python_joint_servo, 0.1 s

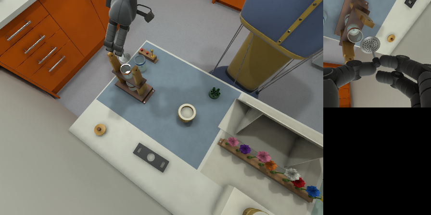R joints 131 49 -119 121 -71 -5 120, 774 -292 348, 49 -4 -87, 68 64 35, 1, tips 0 -13 159, 15 13 160, -15 9 159. Torso joints 631. Base. Camera 885 101 782, -18 -27 -94, -76 65 -4
arm.servo_j([2.292, 0.848, -2.083, 2.111, -1.237, -0.079, 2.092])
arm.gripper.move(0.001)
arm.move_thumb(0.000, -0.013, 0.159)
arm.move_index(0.015, 0.013, 0.160)
arm.move_middle(-0.015, 0.009, 0.159)
torso.move(0.631)
base.move(0.000, 0.000, 0.000)

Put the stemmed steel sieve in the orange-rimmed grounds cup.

arm.servo_j([2.247, 0.848, -2.130, 2.101, -1.243, -0.144, 2.148])
arm.move_thumb(0.000, -0.011, 0.158)
arm.move_index(0.015, 0.009, 0.159)
arm.move_middle(-0.015, 0.008, 0.159)
torso.move(0.630)
